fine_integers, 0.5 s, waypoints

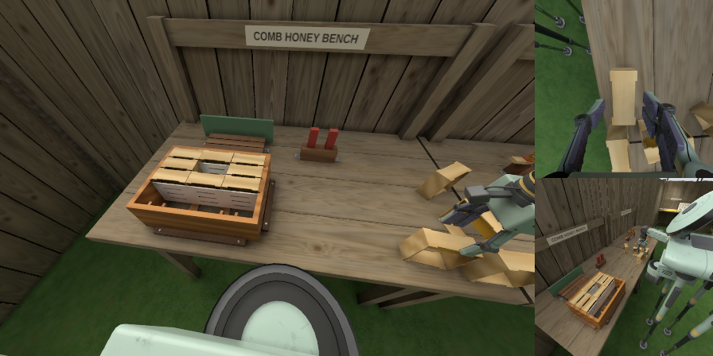R 456 -389 146, 0 0 -100, 99 -11 0, 59. Base. Head 8 49. Camera 233 11 519, 65 9 -75, 14 -99 0
45580,-38871,14558,23364,20968,13,5931,0,0,0,1421,8503

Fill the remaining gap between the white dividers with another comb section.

45557,-38716,11084,23279,21073,15,3631,0,1,0,1414,8503
